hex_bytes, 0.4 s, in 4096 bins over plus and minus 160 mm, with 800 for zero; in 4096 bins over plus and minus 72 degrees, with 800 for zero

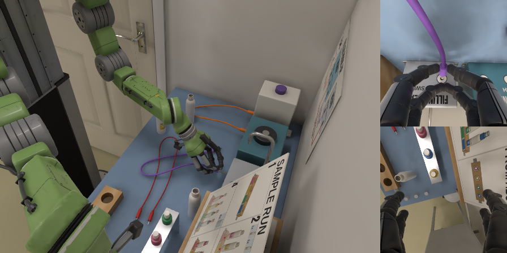R -116 591 157, 6 100 1, 80 -4 -60, 126, tips 18 -74 147, 18 74 147, -18 74 147, -18 -74 147. L 113 799 599, 60 76 -25, 38 -1 92, 9, tips 18 12 146, 18 -13 146, -18 -4 145, -18 6 145. Base. Camera 867, 2 71 70, 100 -3 0

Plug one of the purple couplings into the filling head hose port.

8008008008008008000008008008008008008008008008008008008007B37FE8407FD81C802FFF800800800800800800800800800800800800800800800
